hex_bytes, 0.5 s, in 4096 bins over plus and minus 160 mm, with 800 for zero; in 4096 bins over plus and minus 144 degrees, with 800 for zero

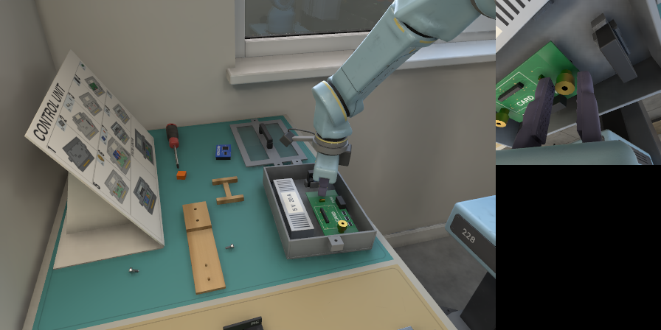R 168 449 592, 0 100 0, 27 0 96, 25. Base. Camera 495, 0 57 82, 100 -1 0

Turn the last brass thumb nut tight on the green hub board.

87B7BD8088028024D2A87800800800
